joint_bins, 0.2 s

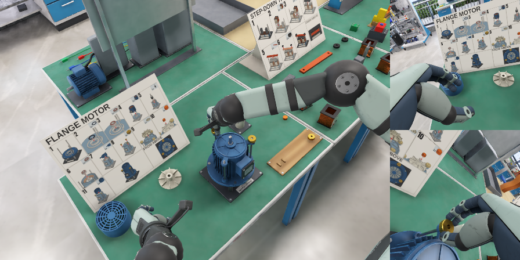R joints 116 -2 49 68 63 -2 6, 632 -80 190, 0 0 -100, 90 -44 0, 18, tips 11 23 104, 20 54 105, 5 54 105, -9 34 50. L joints 126 65 59 128 54 24 3, 502 226 228, 22 -46 -86, -90 -43 0, 38, tips 13 -14 104, 20 -65 106, 5 -65 106, -8 -34 56. Torso joints 748. Base. Camera 179 297 902, 53 -35 -77, -64 -76 -10

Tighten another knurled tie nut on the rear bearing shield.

124 117 126 111 142 120 140 51 127 119 130 129 132 129 127 133 130 128 128 129 128 127 128 129 129 128 129 121 128 128 128 128 128 128 128 128 128 128 128 128 128 128 128 128
